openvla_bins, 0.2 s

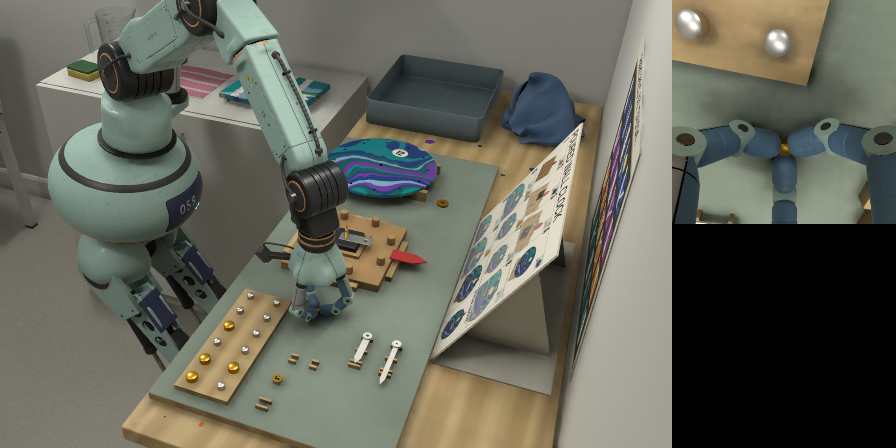R -32 152 1200, -1 82 57, 63 -44 64, 8, tips 0 -11 132, 11 5 132, -10 6 133. Base. Camera 836, 2 -82 -58

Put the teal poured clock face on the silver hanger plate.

128 128 128 128 128 128 21 128 125 128 131 130 128 125 130 128 128 128 128
